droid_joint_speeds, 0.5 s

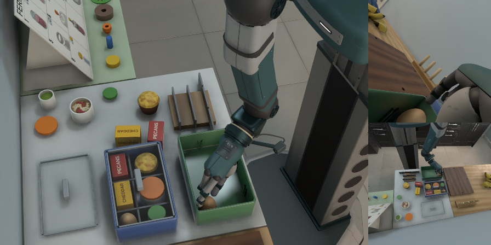R joints -27 78 122 -84 -2, 452 218 65, 41 19 -89, 78 43 46, 29, tips 15 16 124, 16 76 125, 6 45 63. Torso joints 889. Camera 725 746 1076, -24 -57 -78, -93 38 0

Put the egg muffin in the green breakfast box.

[0.00, -0.16, 0.14, 0.02, 0.00, 0.70, 0.000, 0.000, 0.000, 0.000, 0.000, 0.000, 0.000, -0.002, 0.018, 0.000]
